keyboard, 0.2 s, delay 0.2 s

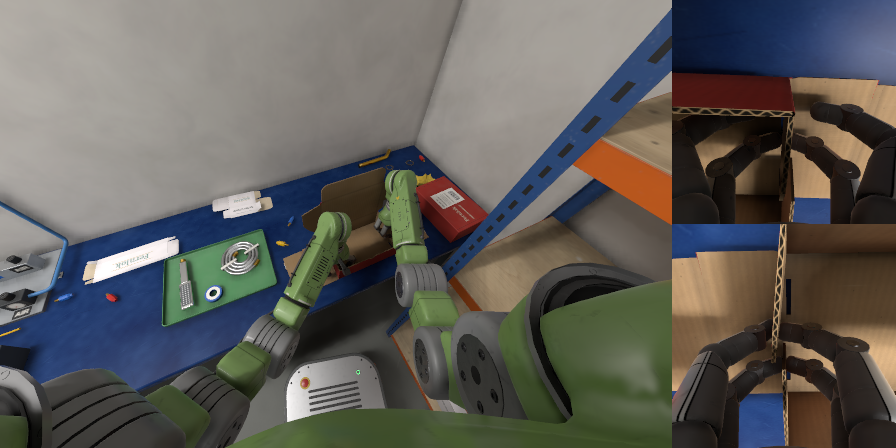R 200 723 484, 2 100 -4, -90 0 -43, 0, tips 18 -12 148, 18 1 137, -18 7 140, -18 -7 140. L -5 739 345, 0 100 0, -90 0 -43, 41, tips 18 28 132, 18 -28 130, -18 -9 140, -18 8 140. Base. Head -10 54. Camera 752, 0 81 59, 100 0 0

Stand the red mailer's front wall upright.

R> a1 s1 L> a25 r27 s3 i1 e1 l2 z9 thumb 0 3 1 index 0 -1 0 middle 0 -8 -6 ring 0 8 -6
